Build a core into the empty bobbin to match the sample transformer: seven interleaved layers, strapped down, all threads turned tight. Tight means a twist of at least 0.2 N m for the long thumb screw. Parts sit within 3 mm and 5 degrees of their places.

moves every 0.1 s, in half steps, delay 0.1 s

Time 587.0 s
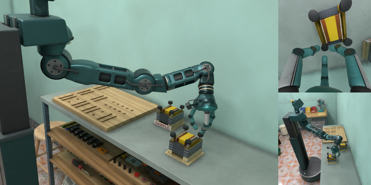C521 R568633501500600500500500600030t500477653i520512653m479512653e504587509

hold
R500496500
R500488500e500490500
R500474500e500476500
R500460500e497464500
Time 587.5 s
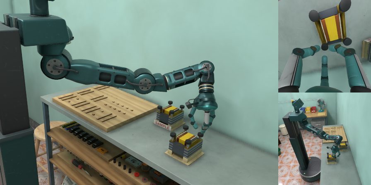C521 R568632501500600500500500600030t500477653i520512653m479512653e504586509

R500450500e500456500
R499456501e500462500
R499464501e500468500
R500472500e500470500
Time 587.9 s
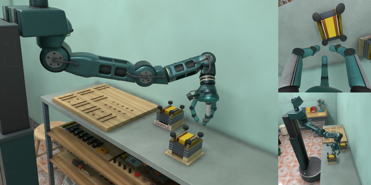C521 R568622501500600500500500600030t500477653i520512653m479512653e504577509

R501470499e499468499
R500468500e499468499
R500468500e497468500
R500468500e497466500
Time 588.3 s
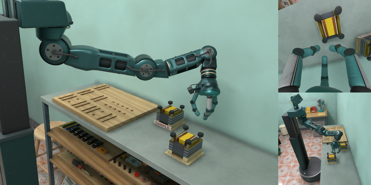C521 R568616501500600500500500600030t500477653i520512653m479512653e504571509

R500464500e497464500
R500462500e497464500
R500462500e497464500
R500464500e497464500
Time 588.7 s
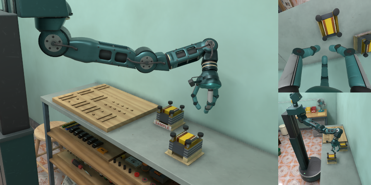C521 R568608501500600500500500600030t500477653i520512653m479512653e504563509

R500464500e497464500
R499464501e500466500
R499470501e500470500
R500480500e497474500
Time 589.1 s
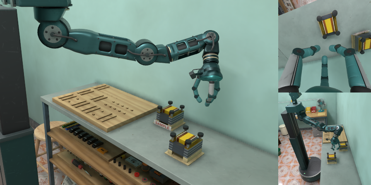C521 R568600501500600500500500600030t500477653i520512653m479512653e504555509

Re499484499
hold
hold
hold
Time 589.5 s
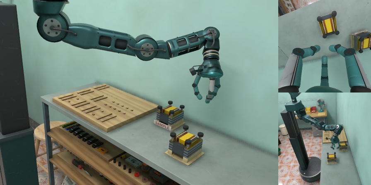C521 R568598501500600500500500600030t500477653i520512653m479512653e504552509

hold
R497504503500492500500t500505500i495497500m504497500
R495510506500484500500
R490522510500470500500t500505500i495497500m504497500
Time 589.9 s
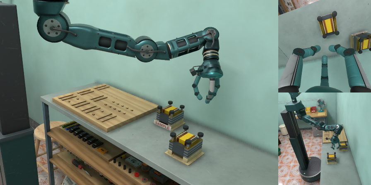C521 R568599501500600500496500600026t500479653i518511653m481511653e504553509

R485532513500456500500t500504500i497498500m505497500
R481544518500442500500t500507497i491495496m509495496
R479550519500434500500t500501500i499499500m502499500
R478552521500430500500
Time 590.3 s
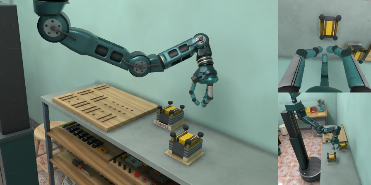C521 R565606504500600500462500592010t500486651i511507651m488507651e498569510

R478552521500430500500
R478552521500430500500
R478552521500428500500
R477552519501428499500
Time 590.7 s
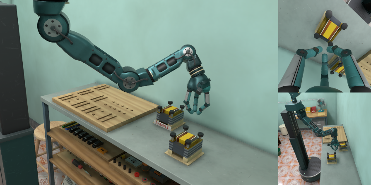C521 R560617509500600500421500561015t500484653i513508653m486508652e488585509

R477552519501432499500
R481548518500438500500
R484540515500448500500
R489530509501466501500
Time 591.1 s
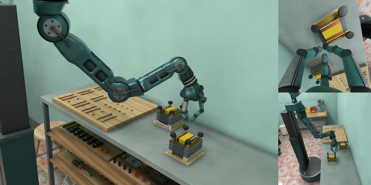C521 R556628513500600499401500517015t500484653i514508653m486508653e479596507

R493520504501480501500
R497510503501490499500
hold
hold
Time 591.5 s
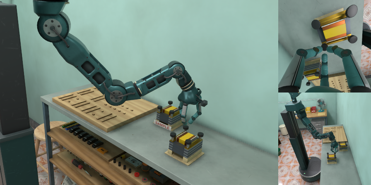C521 R555632514500600500400500503015t500484653i514508653m486508653e476598505

hold
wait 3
R500514500
R500528500
R500530500499500501500
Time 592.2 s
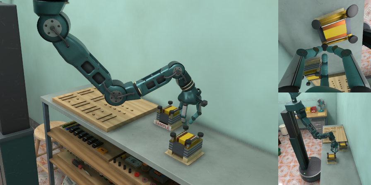C521 R555633514500600500400500503015t500484653i514508653m486508653e476599505

R500522500499508501500
R499512501501548501500
R499510501501592501500
R500510500499616501500t500501500
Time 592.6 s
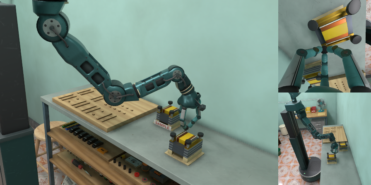C521 R554636514500600500401500517015t500483653i514508653m487508652e476599506

R501510501499622501500
R501510501499622501500i500500499
R500510500499620501500
R500510500499614501500
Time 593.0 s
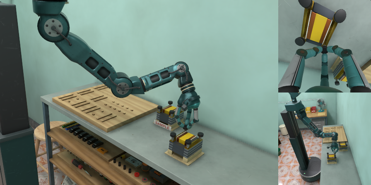C521 R555636514500600501448499586015t500484653i514508653m487508652e483591513

R500508500499606501500
R500498500497550503500i499499500m499500502
R500486500499474501500i498499500
R500476500501424501500m500500501
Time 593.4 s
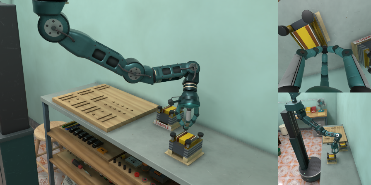C521 R555636514501600500511500599016t500484653i515509652m486508653e492577515

R496480499500400500500m501500499
R496492499500388500500
R497500497500382500500
R501504499499382499500
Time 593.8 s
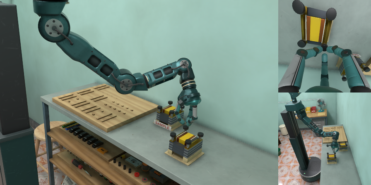C521 R554633514499600501446499584014t500484653i513508652m486508653e483590513

R501518499499380499500i501500500
R500530497500398500500
R499524499501480499500
R497512500501566499500
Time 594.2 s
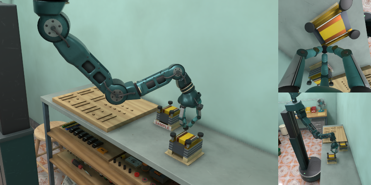C521 R555636514499600500401499517014t500484653i514508652m486508652e476599507

R499512501501610501500
R501510501500622503500
R500510500497624503500
R500510500497622503500
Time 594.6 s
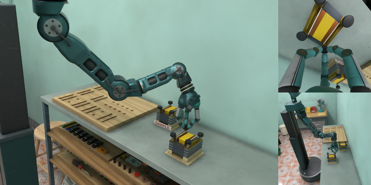C521 R555636514500600501430499572015t500484653i514508652m487508652e480594511

R500508500499616501500
R500508500499608501500i499499501
R499500499499552501500
R499486499499474501500
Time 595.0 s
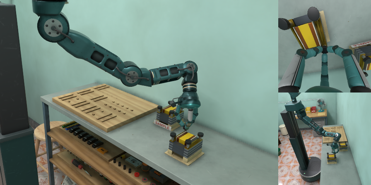C521 R555636514501600501506499600015t500484652i515509652m486508652e492578515

R499478501499426501500
R497482500499402501500i499499499
R496492499497388500500i500500499
R496498496499382499500
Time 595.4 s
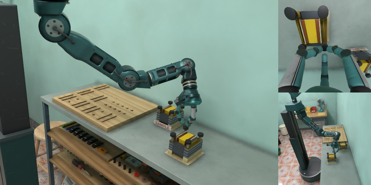C521 R555633515500600501465499594015t500484653i514508653m486508653e486587514

R499502499500382500500
R500518497500382500500
R501532499500396500500
R499526499500478500500
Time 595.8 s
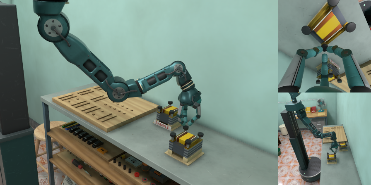C521 R555634514499600500406499534015t500484653i514508652m486508653e477597508

R497510500500568500500
R499510501500612500500
R500510500500622500500
R500510500500624503500
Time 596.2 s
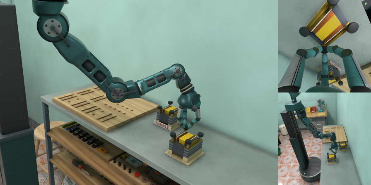C521 R555636514500600501416500555015t500484653i514508652m486508652e478596510

R500508500500622503500
R500508500497616503500
R500508500497608503500
R497498500497552503500i498499500
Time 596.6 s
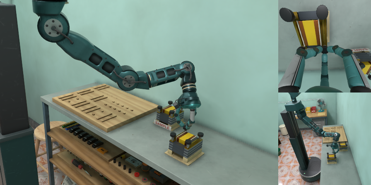C521 R555637514501600502487499599016t500484653i515509652m486508653e489583515

R497486500499476501500
R497478500499426501500
R496480499497402500500
R497490497499396499500
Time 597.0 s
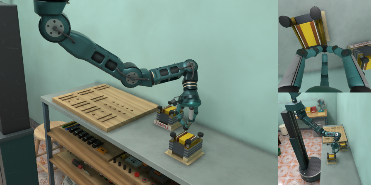C521 R555634514500600501484499599015t500484653i513508652m486508653e489583515

R497498497499430499500i501500500
hold
R503502500500496500500
R501502501
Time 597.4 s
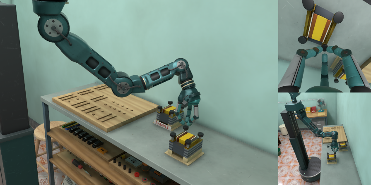C521 R554633514500600500439500579015t500484653i513508652m486508653e482592512

R499500501500492500500
R497500500500452500500
R499504499501408501500
R499518499500386500500
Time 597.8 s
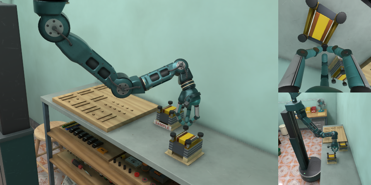C521 R555633514500600500428500569015t500484653i514508652m486508653e480594511

R500530497499398499500
R501524499501478499500
R500510500503566500500
R499510501501612501500t500499500
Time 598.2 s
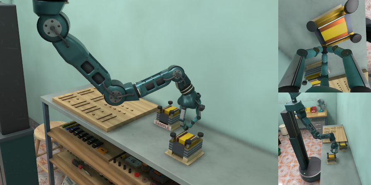C521 R555636514500600500402500519015t500485652i514508652m486508653e476599507

R501510501499622501500
R501510501499622501500
R500508500499622501500
R500508500499616501500t500499501
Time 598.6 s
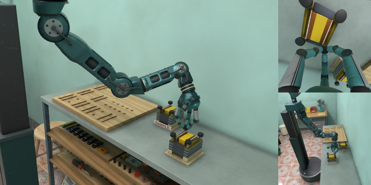C521 R555637514500600501448499585016t500485652i515508653m486508653e483591513

R500508500497608503500i499499500m501499500
R500498500497552503500t500499501
R499486499499476501500
R499478499500426500500i498499499
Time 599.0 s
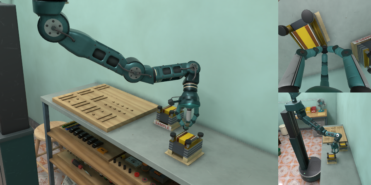C521 R555636514500600501511499599016t500484653i515509653m486508653e493577515

R496480499500400500500
R496490499499388499500
R497500497499382499500t500501500i501500500
R500504497499380499500m499500500
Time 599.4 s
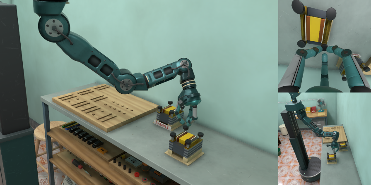C521 R554633514500600501447499584015t500483653i513508652m487508653e483590513

R501518499500380500500
R501530499500398500500
R499526499500478500500
R497512500500566500500
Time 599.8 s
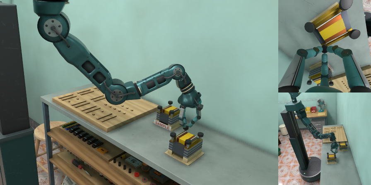C521 R555636514499600500401499517015t500484653i514508652m486508652e476599507

R497510500500612500500
R500510500499622501500t500500499
R500510500500624503500i499500500
R500510500500622503500
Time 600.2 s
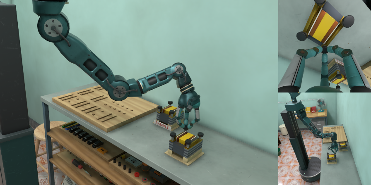C521 R555637514500600501430500572016t500484653i514508652m486508652e480594511

R500508500499616501500t500501500
R500508500497608503500t500503499i496498499m503498499
R499498499497552503500t500505498i493496497m506496497
R499486499497476503500
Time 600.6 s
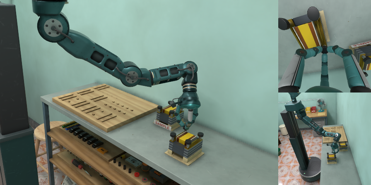C521 R555637514501600502506498600015t500484652i515508652m487508652e492578515

R497478500497426500500t500504498m506497497
R499480499499402499500t500497502i501501501m497502502
R494490497500388500500
R496498496499382501500
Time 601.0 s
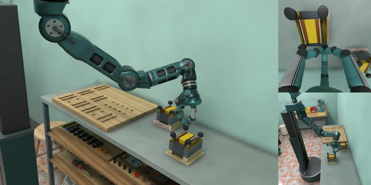C521 R555633515500600501466499594005t500488650i509505650m492505650e486587514

R499504499499380499500
R501520499499380499500
R501532499500398500500
R499524499500480500500
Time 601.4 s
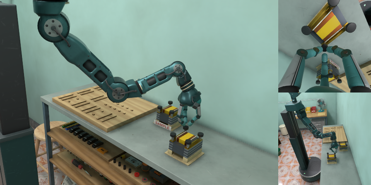C521 R555635514499600500406500533014t500485652i513508652m487508653e477598508

R499512499500566500500
R499512501501610501500
R500512500501622501500
R500512500499624501500m499501501
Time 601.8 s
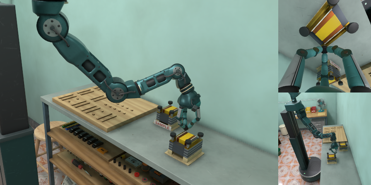C521 R554636514500600501416500554014t500484653i514508652m487507652e478596510

R500510500497622503500
R501510499497616503500m498501501
R501510499497608503500
R500500497497552503500
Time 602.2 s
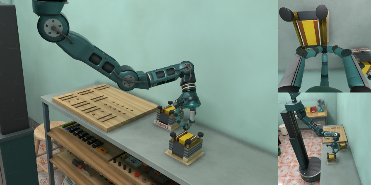C521 R555637514501600501487499599014t500484653i514508653m487507652e489583515

R499486499499476501500m498501501
R497478500499426501500m500500501
R496482499499402501500m501500500
R496492499497396500500
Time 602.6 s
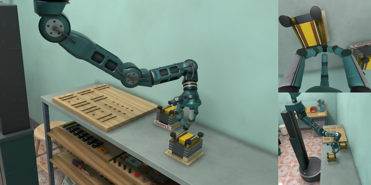C521 R555634514500600501484499599016t500484653i514508653m485509653e488584515

R497498497499430499500
hold
hold
R500502500
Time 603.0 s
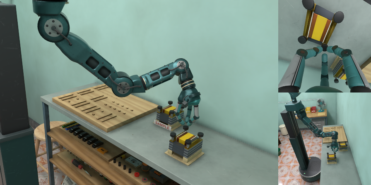C521 R555633514500600500439500579015t500484653i514508653m486508653e482592512

R497500500500492500500
R497500500500452500500
R500504500500408500500
R499518499500386500500
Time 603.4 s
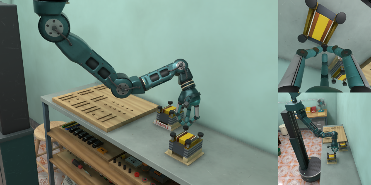C521 R554633514500600500428500569015t500484653i514508653m486508653e480594511

R500530497500396500500
R501524499501478499500
R500512500501566499500
R500510503501610501500t500499500
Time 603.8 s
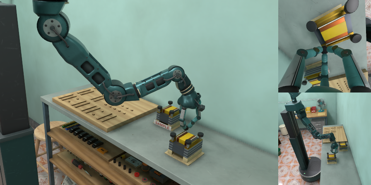C521 R554636514500600500402500519015t500485652i514508653m486508653e476599507

R501510501500622503500
R501510501499624501500
R500510500499622501500t500499501
R500508500499616501500
